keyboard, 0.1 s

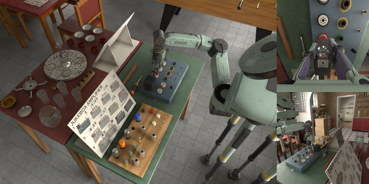R 103 1064 1022, 0 100 0, 89 0 -46, 31. Base. Camera 1189, -1 79 61, 100 2 0

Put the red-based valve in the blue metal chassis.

> f2 x12
